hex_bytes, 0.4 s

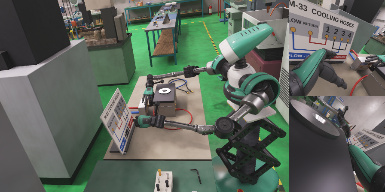R -63 826 1469, -5 93 -36, -13 -36 -92, 4, tips 23 32 126, 21 50 120, 7 52 122, -17 144 99, -38 124 85. L -106 765 1188, 3 55 84, 99 9 -9, 96, tips 15 12 123, 21 -106 124, 4 -106 125, -13 -107 122, -28 -104 102. Base. Camera 880, -7 45 89, 99 14 0

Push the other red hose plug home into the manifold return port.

7B27EB806800800800FFF8008008007FF79E7B87FF84C84F800800800800800800800800800800800800000800800800800800800800800800800800800800800800800800800
